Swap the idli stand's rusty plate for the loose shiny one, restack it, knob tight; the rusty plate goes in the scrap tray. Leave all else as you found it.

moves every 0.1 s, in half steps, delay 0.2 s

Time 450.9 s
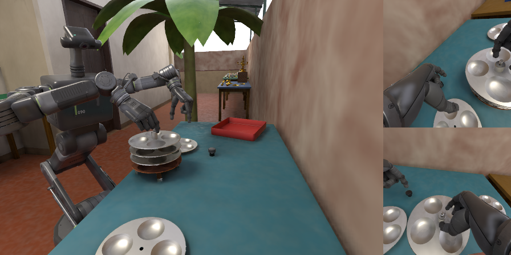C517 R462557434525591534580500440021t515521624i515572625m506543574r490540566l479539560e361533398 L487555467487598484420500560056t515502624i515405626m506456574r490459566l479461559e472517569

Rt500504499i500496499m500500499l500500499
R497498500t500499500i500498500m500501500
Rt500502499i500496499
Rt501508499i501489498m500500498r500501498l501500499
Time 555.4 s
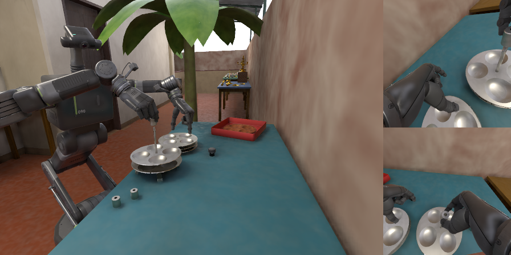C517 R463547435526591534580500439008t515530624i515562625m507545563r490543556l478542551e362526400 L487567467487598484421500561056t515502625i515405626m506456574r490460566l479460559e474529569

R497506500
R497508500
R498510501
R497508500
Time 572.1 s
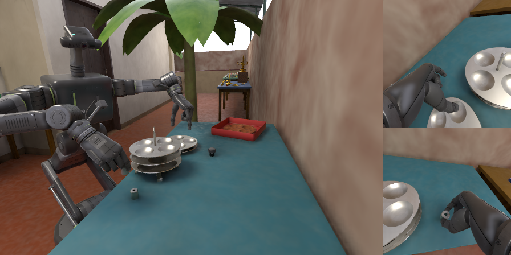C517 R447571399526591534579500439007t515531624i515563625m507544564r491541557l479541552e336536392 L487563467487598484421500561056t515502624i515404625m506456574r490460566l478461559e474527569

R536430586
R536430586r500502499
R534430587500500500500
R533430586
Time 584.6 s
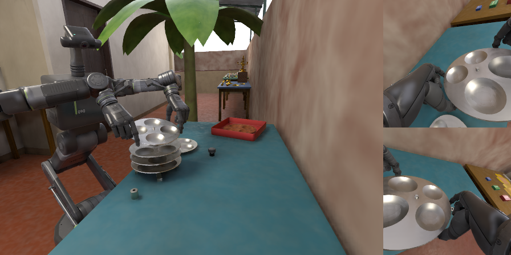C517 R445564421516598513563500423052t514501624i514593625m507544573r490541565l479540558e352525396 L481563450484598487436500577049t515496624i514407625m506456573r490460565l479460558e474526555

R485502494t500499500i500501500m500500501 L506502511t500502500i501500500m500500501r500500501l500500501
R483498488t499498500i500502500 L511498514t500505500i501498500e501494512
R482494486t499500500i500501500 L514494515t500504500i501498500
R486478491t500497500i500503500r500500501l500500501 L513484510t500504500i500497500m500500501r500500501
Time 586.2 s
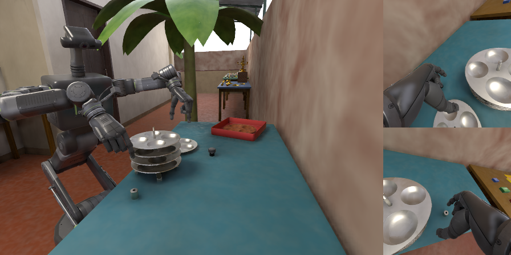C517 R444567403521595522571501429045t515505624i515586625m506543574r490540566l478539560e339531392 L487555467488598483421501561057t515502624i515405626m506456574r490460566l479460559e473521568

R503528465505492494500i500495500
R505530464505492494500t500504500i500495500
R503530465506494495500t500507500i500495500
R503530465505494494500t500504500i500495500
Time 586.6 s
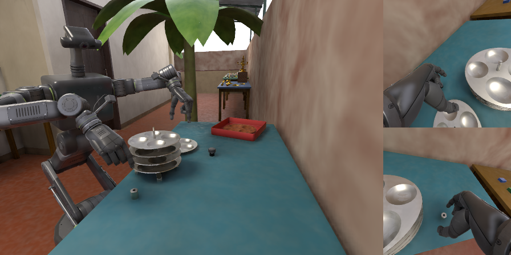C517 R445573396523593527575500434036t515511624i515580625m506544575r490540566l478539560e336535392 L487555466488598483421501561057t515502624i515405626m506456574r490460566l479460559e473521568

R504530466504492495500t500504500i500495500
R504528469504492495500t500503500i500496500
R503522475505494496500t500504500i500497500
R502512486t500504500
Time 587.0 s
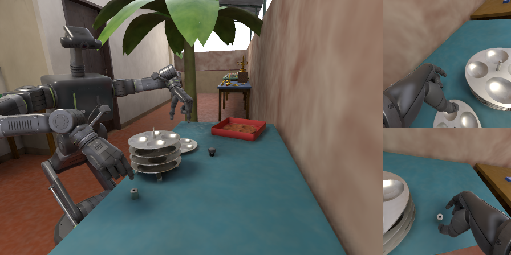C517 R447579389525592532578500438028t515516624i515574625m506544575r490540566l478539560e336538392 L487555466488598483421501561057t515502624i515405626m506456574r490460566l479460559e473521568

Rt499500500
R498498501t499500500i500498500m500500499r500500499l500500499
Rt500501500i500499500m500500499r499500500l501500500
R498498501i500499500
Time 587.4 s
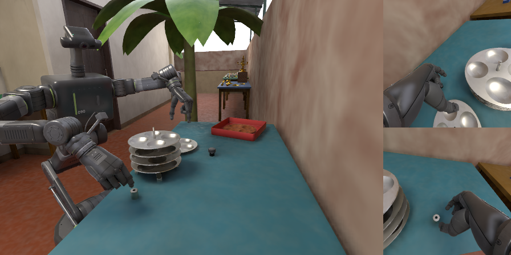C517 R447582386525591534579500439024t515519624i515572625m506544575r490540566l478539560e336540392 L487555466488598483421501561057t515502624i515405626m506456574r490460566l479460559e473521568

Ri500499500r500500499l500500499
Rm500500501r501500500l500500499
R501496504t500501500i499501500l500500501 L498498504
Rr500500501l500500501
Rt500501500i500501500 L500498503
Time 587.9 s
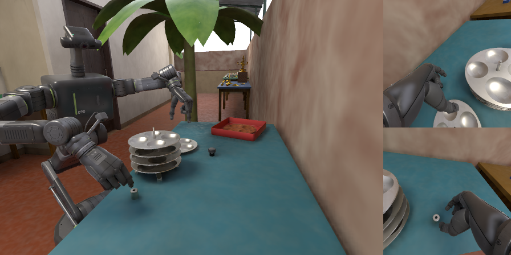C517 R447582386525591534579500439022t515520624i515571625m506543574r491540566l479539559e336540392 L487555467488598483421501561057t515502624i515405626m506456574r490460566l479460559e473521569

hold
hold
hold
R503512508
R507528512e508508504
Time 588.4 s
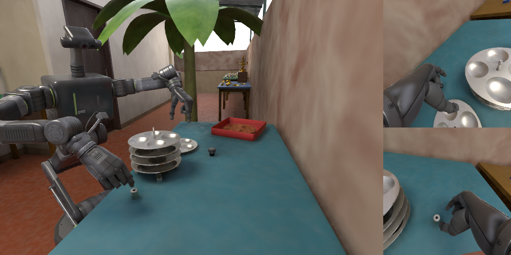C517 R447582386525591534579500439021t515521624i515572625m506543574r490540566l478539560e336540392 L487555467488598483421501561057t515502624i515405626m506456574r490460566l479460559e473521569

R511544517499500498500e511514504
R512546519
R509544518
R508530514t500502500i500497500
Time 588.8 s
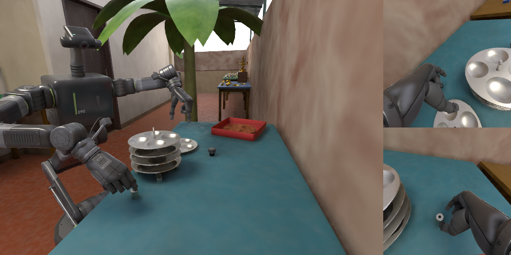C517 R449590389526591533579500439021t515521624i515572625m506543574r490540566l478539560e338542393 L487555467488598483421501561057t515502624i515405626m506456574r490460566l479460559e473521569

R503518508500498500500t500508500i500492500
Rt500503500i500496500
Rt500506499i500494499m500500499r500500499l501500499
Rt500501500i500497500m499500500r500499500l501500500
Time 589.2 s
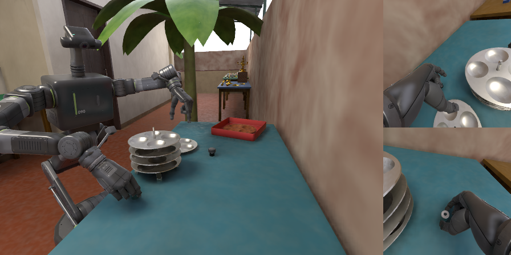C517 R451595391526591534580500440014t515526624i516567626m506543574r490540566l478539560e340544393 L487555467488598483421501561057t515502624i515405626m506456574r490460566l479460559e473521569

R498496501500502500500t500503500i500496500m499500500r500499500
Ri500497500m500500501r500500501
Rt500504500r500501500
Rt500502500i500496499
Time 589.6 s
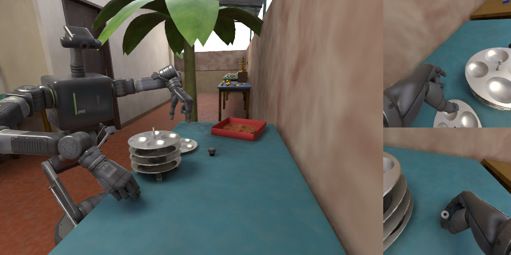C517 R451594391526591533579500439010t515528624i516564626m506543574r490540566l479539560e340544393 L487555467488598483421501561057t515502624i515405626m506456574r490460566l479460559e473521569

Rt500508498i501490497m500500497r500500498l500500498
R498486501t501514496i502484495r500500497l500500497
R500468503t502516495i503484495m500500497
R500440507t502517495i503484495m500500497r500500497l501500497
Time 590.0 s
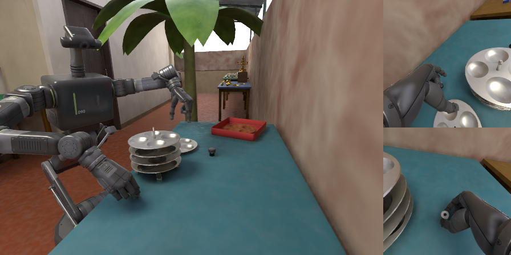C517 R451594391526591534579500439008t515529624i515562625m506543572r490540565l479539558e340544393 L487555467488598483421501561057t515502624i515405626m506456574r490460566l479460559e473521569

R502416516m500500497r500500497
R507396530m500500497l501501498
R510390543m500500497r500500497l500500498
R511390554
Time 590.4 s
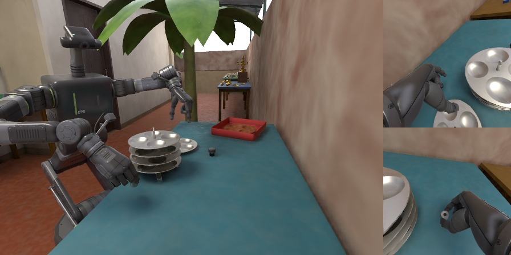C517 R452579394526591533579500439008t515530624i516561625m506544569r491540561l479539555e340538393 L487555467488598483421501561057t515502624i515405626m506456574r490460566l479460559e473521569

R513392560i502484494m500500497r500500497l500500498
R517400568
R520408578m500500497r499501498l500501498e539450511
R521422590
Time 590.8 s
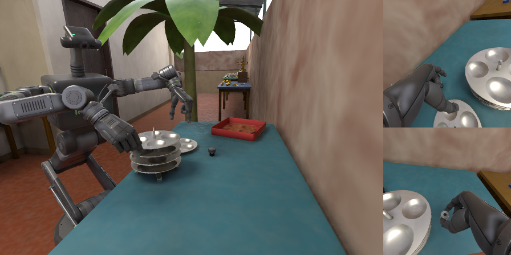C517 R455558405526591533579500439008t515530624i516561625m506544566r491540558l479540553e345529393 L487555467488598483421501561057t515502624i515405626m506456574r490460566l479460559e473521569

R524434600
R525454602m500501499r500501499l500501499
R523470596
R516494573
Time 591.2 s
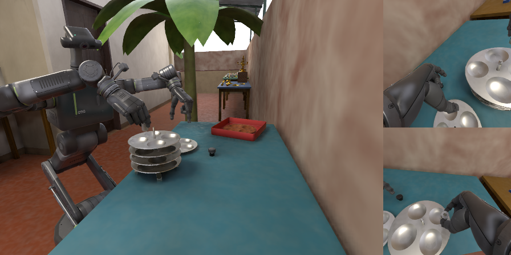C517 R460544424526591533579500439008t515530624i516561625m506544564r490541557l479541552e355520397 L487555467488598483421501561057t515502624i515405626m506456574r490460566l479460559e473521569

R510514546m500501499r500502499l500501500
R503524520
hold
hold
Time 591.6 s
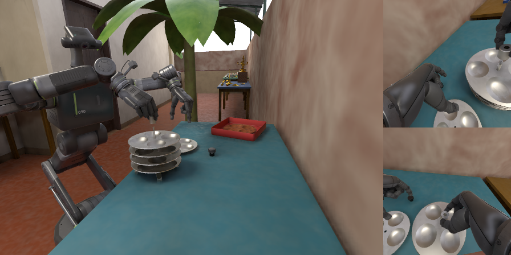C517 R462546435526591533579500439009t515530624i516561625m506545563r490543556l478542551e360520400 L487555467488598483421501561057t515502624i515405626m506456574r490460566l479460559e473521569

hold
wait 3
R496498498
R495498496
R496498498
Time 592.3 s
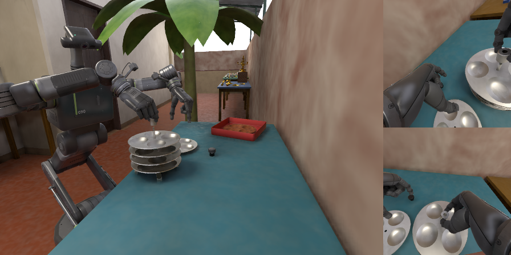C517 R462547435526591533579500439009t515530624i516561625m506545562r490543556l478542551e360520399 L487555467488598483421501561057t515502624i515405626m506456574r490460566l479460559e473521569

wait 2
R500502500
R500504500
R500508500
R498508501
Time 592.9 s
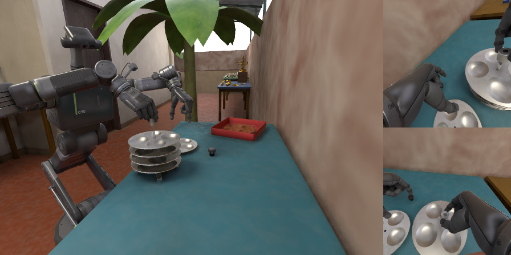C517 R462547435526591533579500439009t515530624i516561625m506545562r490543556l478542551e360521399 L487555467488598483421501561057t515502624i515405626m506456574r490460566l479460559e473521569

R498508501
R497508500
R497504500t503517495
hold
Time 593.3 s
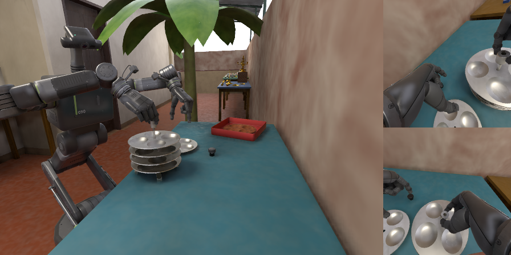C517 R463549435526591533579500439009t515530624i516561625m506545562r490543556l478542551e360522399 L487555467488598483421501561057t515502624i515405626m506456574r490460566l479460559e473521569

hold
hold
hold
hold
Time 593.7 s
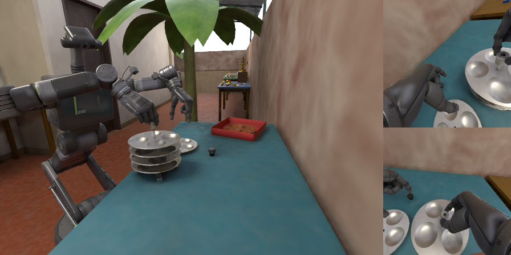C517 R462550435526591533579500439009t516529624i516561625m506545562r490543556l478542551e360522399 L487555467488598483421501561057t515502624i515405626m506456574r490460566l479460559e473521569

R497496502
hold
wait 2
R498510501 L504510515500504500500
R498524501 L512524531500508500500
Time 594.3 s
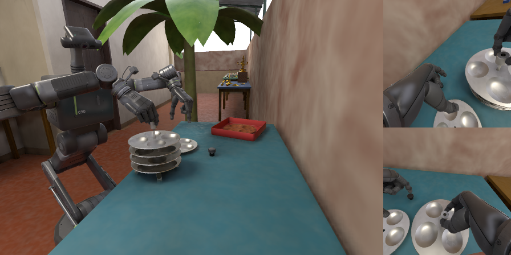C517 R462550435526591533579500439009t516529624i516561625m506545562r490543556l478542551e360522399 L487555467488598483421501561057t515502624i515405626m506456574r490460566l479460559e473521569

R498538501 L523546556501514502500e492522559
R497542500 L529560574501518502500e487528575
R498534501 L534570584500520500500e482532582
R497526502t501513496i501489496 L535574589500520500500e478534577
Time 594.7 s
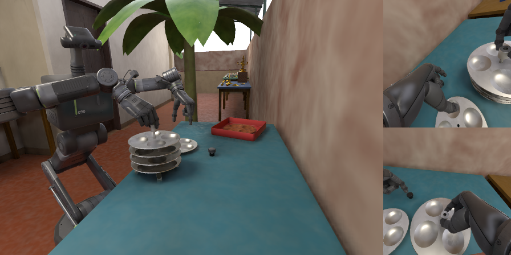C517 R462555435526591533579500439009t516529624i516561625m506545562r490543556l478542551e359525399 L490562474486598485425500566057t515502624i515405626m506456574r490460566l479460559e472525579

R498508501500498500500t500504499i500496499 L536570586500520500500e475528572
Rt500499500i500501500 L534572587500520500500e473524563
Rt500498500 L534572584500520500500
R497496500t500498500i500501500 L534566580500520500500
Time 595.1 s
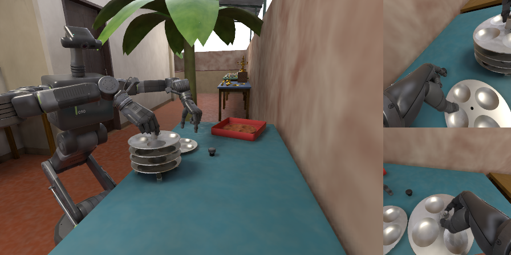C517 R462560435525591534580500440010t516529624i515562625m506545562r490543556l478542551e359527398 L497577492484598487435500576057t515502624i515405626m506456574r490460566l479460559e467531595

R492484493t500498500i500502500 L527554565500516500500
R489466489t500495500i500506500m500500502r500499501l500499501 L517536542500512500500
R485450484502502499500t500494500i500509500r500499502l500500503 L507516522
R485448487500502500500t500499500i500503500m500499506r500498506l500499504
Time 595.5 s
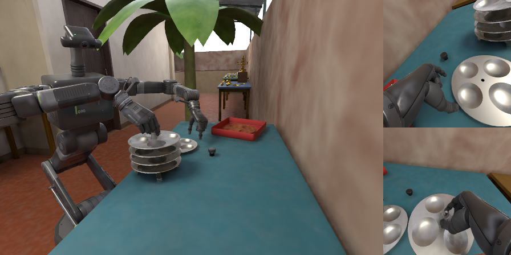C517 R462558435525591534580500440013t515527624i515564625m506545562r490543556l478542551e358525398 L504590507482598488445500583057t515502624i515405626m506456574r490460566l479460559e463535602

R487454510498504501500t500496500i500505500m500500506r500499504l501498506
R492462542497508502500t500498500i500502500m500500506r500497504
R493474576495510504500t500493500i500507500m500500505r500498503l500500502
R491482597494512505500t500498500i500502500m500499504r500499503l500500502
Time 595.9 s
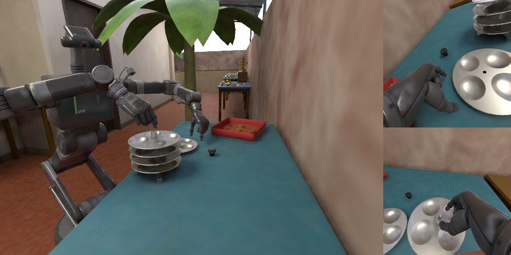C517 R460549435526591533578500438021t515522624i515572626m506545569r490541561l478540556e359520399 L505591509482598489446500584057t515502624i515405626m506456574r490460566l479460559e463535602

R490492609495512506500t500494500i500506500m500499503
R489498611495512506500t500498500i500502500r500500502l501499502
R491510603495512506500t500493500i500507500r500501502
R492520594495512506500t500498500i500501500
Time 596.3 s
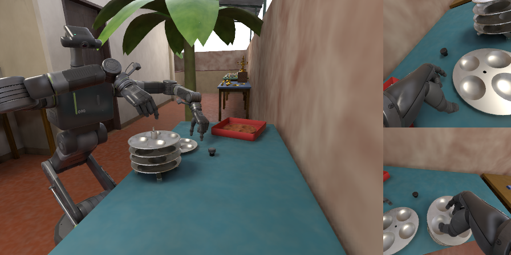C517 R458546454525593527573501432029t515517624i515577626m506544574r490539564l478540559e371514407 L505591509482598489446500584057t515502624i515405626m506456574r490460566l479460559e463535602

R492536579495512506500t500493500i500506500
R493550566495512506500t500498500i500502500
R494568548495512506500t500493500i500507500
R494580532495510506500t500498500i500502500
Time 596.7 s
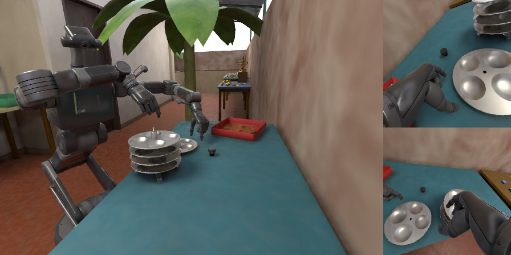C517 R457552472523595521567501425037t515511624i515582626m506544574r490540566l479539560e383513418 L505591509482598489446500584057t515502624i515405626m506456574r490460566l479460559e463535602

R496596518495510506500t500493500i500507500
R496606508494512505500t500497500i500502500
R497608502495512504500t500493500i500507500
R498600501495510504500t500497500i500503500
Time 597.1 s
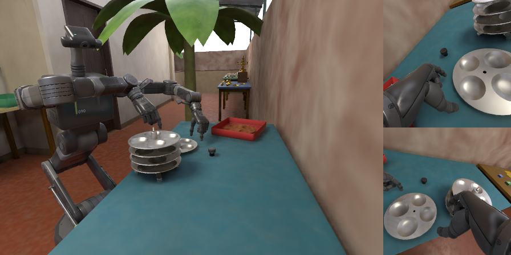C517 R457570478520597516560501420045t515506624i515588626m506544574r490540566l479539560e390521424 L505591509482598489446500584057t515502624i515405626m506456574r490460566l479460559e463535602

R498580501496508505500t500494500i500506500
R497554500497506502500
R497526500
hold
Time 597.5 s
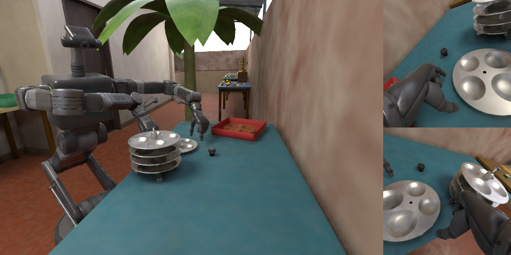C517 R457589478518598512555500416054t515500624i515594626m506544574r490540566l479539560e393529428 L505591509482598489446500584057t515502624i515405626m506456574r490460566l479460559e463535602

hold
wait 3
L496498498
hold
hold
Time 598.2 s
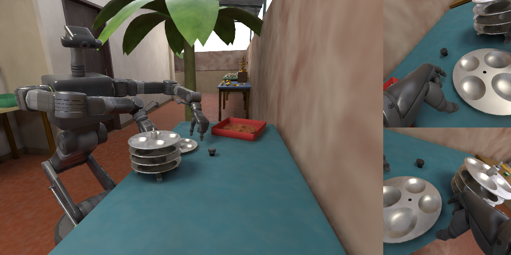C517 R457591478518598511554500416057t515498624i515595626m506544574r490540566l479539560e393530428 L505591509482598489446500584057t515502624i515405626m506456574r490460566l479460559e463535602

hold
R500508500501502502500 L495508496
R504520502t500502500i500498500e506526508 L492520493t500498500i500502500
R506526505i500499500l500500499e506538511 L488526491t500497500i500501500m500500499r500500499
R510524507m500500499r500500499e505540514 L484520489t500497500i500501500m501500500r501500500
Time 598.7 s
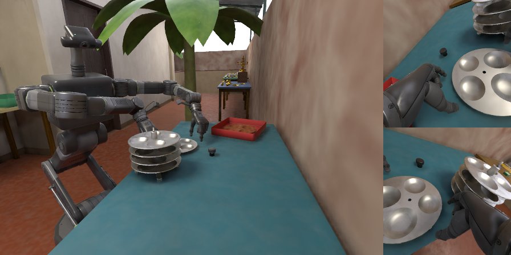C517 R457593478517598512553500415056t515498624i515595626m506544574r490540566l479539560e393532428 L504593508482598489446500584056t515502624i515405626m506456574r490460566l479460559e463536602

R513512507t500503500i500497500m500500501r499500500l500500499e507528515 L483510491500500497500t500498500i500501500r500500499
R510504510t500501500i500499500m499500500e507524515 L483504491t500498500m500500499
R512500509t500502500m500500501r500500501l500500501e505522514 L484500492t500497500i500504500m499500500r499500500
R510494507e505518514 L486494491i500501500
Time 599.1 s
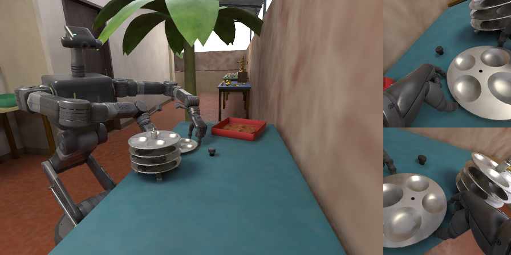C517 R460597480517598512554501416052t515501624i515592626m506544574r490540566l479539559e394538431 L501597506483598489446500584052t515498624i515407626m507456574r490460565l479460559e463537601

R506480505i500499500m500500499r500500499l501500500e504504509 L488480494m500500499l500500499
R502458503t504502500 L491458494r500500499
R499428498l500500499 L492428493
R498406494499498498500i501499500m500500499l500500499 L490406490498500501500t504498501
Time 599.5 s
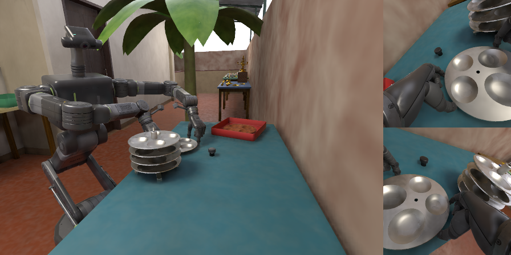C517 R461594481517598511553501415053t511501624i514593625m506544574r490540566l479539559e394539432 L500594505483598489446500584051t512497624i513406625m506456573r490460565l478460559e463536602

R497392487500496500500t505502501 L486392485498498501500
R495390481500496500500 L485388481500496500500e507468490
R495386474502494499500 L483386475500496500500e511466481
R494388472502494499500 L481388472500496500500t503499500e513466475
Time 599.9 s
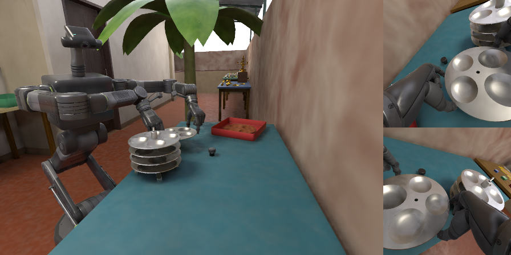C517 R461574478517598511555500416053t511501624i514593625m506544573r490540565l479539558e393528428 L499574504483598489444500583051t512497624i513406625m506456573r490460565l478460558e463531601

R491392462500494500500e475438474 L478392464501496502500
R488400451499494498500e464424470 L475400454501496502500
R483412435500494497500e450430458 L470414437500494500500
R478432419502494499500e441452449 L465432421498494501500
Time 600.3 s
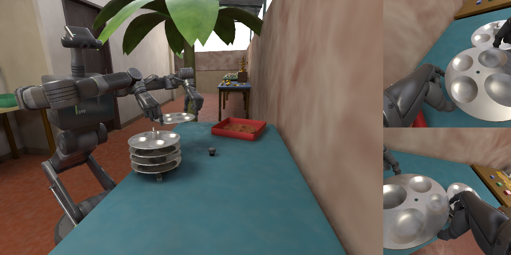C517 R459554470516598512558500419053t511501624i514594625m506544573r490540565l479539558e388515423 L497554497483598489441499581051t512497624i513406625m506456573r490460565l478460558e467524595

R474456404502494499500 L461456406498494501500
R470476395500492500500 L457476397500496500500
R469492393500494500500 L457492394500496500500
R469496393500494500500 L457496394500496500500
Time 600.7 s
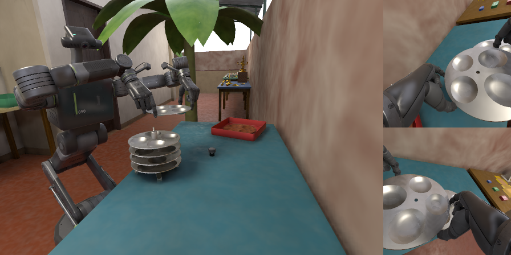C517 R454545451516598513562500421053t511501624i514594625m506544573r490540565l479539558e374510411 L491545480484598488438500578051t512497624i513406625m506456573r490460565l478460558e471519580

R468496396502494499500 L457498397500496500500e507480407
R469498400502494499500e432530457 L456498400499496498500
R474506414499496498500e443534465 L463504412497496500500
R480520435499496498500 L469518430
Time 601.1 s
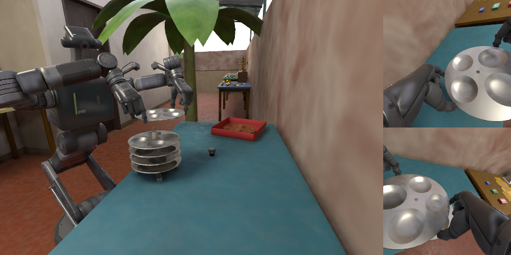C517 R448545430515598514565501424053t511501624i514594625m506544573r490540565l479539558e359514400 L483545460484598487435499576051t512497624i513406625m506456573r490460565l478460558e473515562

R489530463 L481532459
R495536486 L488536481
R498526501 L492526496500500500500
hold
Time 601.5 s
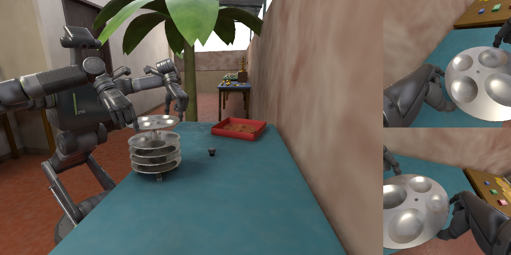C517 R445551420515598514566500425053t512501624i514594625m506544573r490540565l479539558e352520396 L480551450484598487434500575051t512497624i513406625m506456573r490460565l478460558e473518554

hold
hold
R500500507500500500500 L493500500
R500504510501500502500 L492504503
R500506510 L492508503
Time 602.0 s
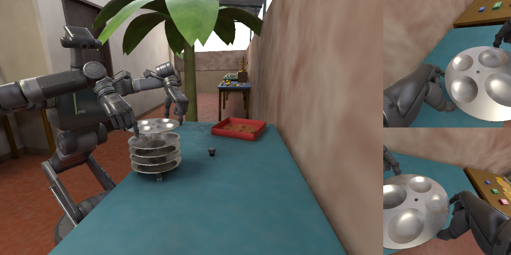C517 R445552420515598514566500425053t512501624i514594625m506544573r490540565l479539558e352520396 L480552450485598487433499575051t512497624i513406625m506456573r490460565l478460558e473518554

R500508507 L493508500
R501508504 L494508499
R501508504 L493506498
L493504498
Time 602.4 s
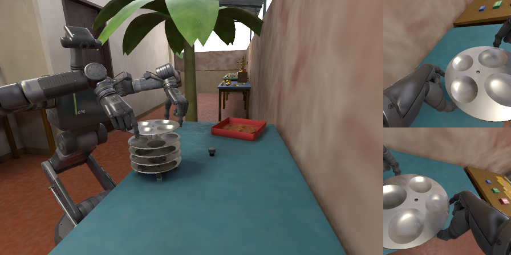C517 R445554420514598514566501425053t512501624i514594625m506544573r490540565l479539558e352521396 L480554451485598487433499575051t512497624i513406625m506456573r490460565l478460558e473519555

hold
hold
hold
R499502506 L493500498
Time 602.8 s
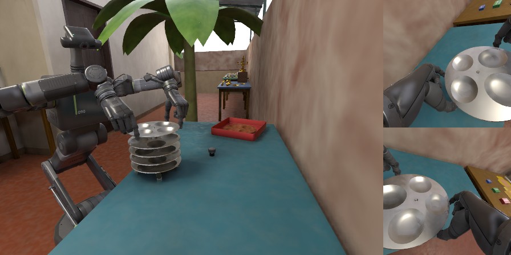C517 R445556420514598514566501425053t512501624i514594625m506544573r490540565l479539558e352522396 L480556451485598487433499575051t512497624i513406625m506456573r490460565l478460558e473520555

R499508506 L493506498
R501512504 L494512499
R501510504 L496510501
R494506499 L501506504
R488500494t503501500r500500499 L506500508t503502500i502500500m500500501r500500501l501500501
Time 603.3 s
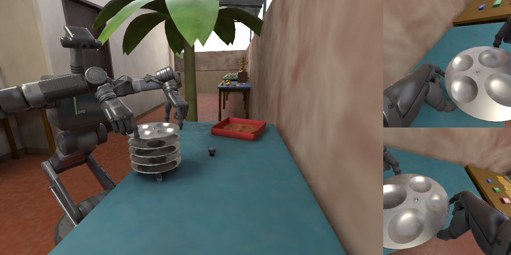C517 R445558420514598514566501425053t512501624i514593625m506544573r490540565l479539558e352523396 L480558451485598487433499575051t512497624i513406625m506456573r490460565l478460558e473521555

R481496489t500501500i500499500r500500499 L511496514t502504500m500500502
R480492487t497499500i499501500r500500501 L515494516e500494513
R486476491t499497500i500503500m500500501r500500501l500500501 L511480511t500503500i500499500
R491458492t501497500 L508466507t500501500i499500500
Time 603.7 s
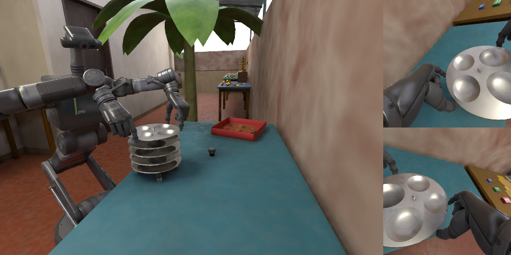C517 R443558419515598514566501425051t514502624i515592625m506544573r490540564l479539558e349523394 L482558453484598487434499575054t515500624i515406625m506456574r490460566l479460559e474521557

R484458479500498500500t502498500 L510468507503496500500
R474468459500494500500t502499500m500500501 L517480509503492500500t500496500i500503500
R459480433500490500500r500500501 L530502513505486496500t500498500m500500499
R448484412499488498500 L541522514506482495500t500497500i500503500m500500499
